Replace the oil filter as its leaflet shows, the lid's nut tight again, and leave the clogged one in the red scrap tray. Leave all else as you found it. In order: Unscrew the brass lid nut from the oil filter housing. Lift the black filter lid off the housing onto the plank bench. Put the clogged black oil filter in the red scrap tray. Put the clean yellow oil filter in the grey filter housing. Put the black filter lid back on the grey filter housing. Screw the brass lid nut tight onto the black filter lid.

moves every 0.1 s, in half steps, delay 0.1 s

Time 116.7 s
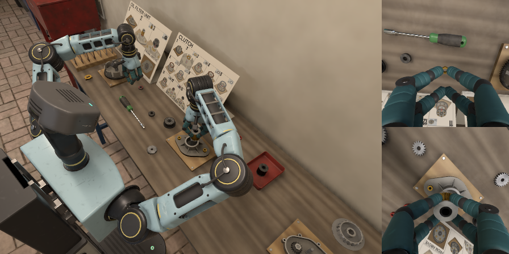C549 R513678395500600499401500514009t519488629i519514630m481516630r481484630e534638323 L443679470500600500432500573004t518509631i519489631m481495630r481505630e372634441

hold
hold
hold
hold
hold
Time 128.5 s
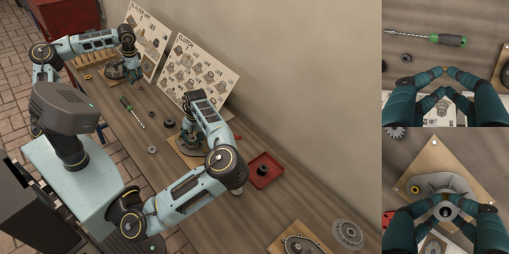C549 R511697399501600500401501514009t519488630i519513630m481516630r481484630e529630326 L443679470500600500432500573004t518509631i519489631m481495630r481505630e372634441

Ri502487495m502483493r502520491 Li498522488
Ri502487494m502483493r502520491 Li498522488
Ri502487494m502483493r502520491 Li498522488
Ri503487494m502483493r502521491 Li498522488
Ri503487495m502483493r502521491 Li498522488
Rt499503499i501493497m501491497r501511496 Li498522488
Rt501500500i500501500m500499500r500500499 Li498522488
Rt500498500i500502500m500502500r500498500 Li498522488
Rt500496500i500504500m500504500r500496500 Li498522488
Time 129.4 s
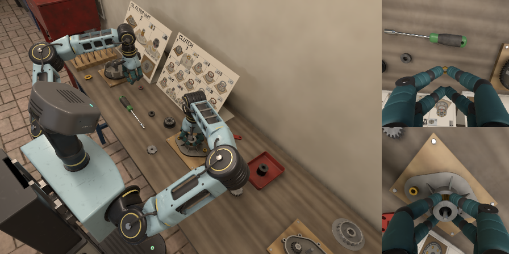C549 R511698399501600500401501514011t520487630i519514630m481517630r481482630e529630326 L443679470500600500432500573004t518509631i519489631m481495630r481505630e372634441

R501492497t499487500i500512500m500511500r500490500 Li498522488
R499474498t499476500i500524500m500522500r500479500 Li498522488
R498454501t499480500i500522500m500522500 Li498522488
R496436501t500489500i500513500m500510500r500490500 Li498522488
R484434516t500498501i500504501m500501501 Li498522488
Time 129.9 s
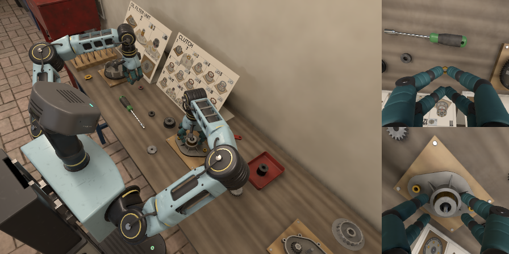C549 R511692399500600500401500514055t519464630i519536630m481538630r481463631e528628325 L443679470500600500432500573004t518509631i519489631m481495630r481505630e372634441

R466446538i500499501r500502501 Li498522488
R444464567 Li498522488
R424482594i500499500m500499500e433496598 Li498522488
R410498610 Li498522488
R403512616 Li498522488
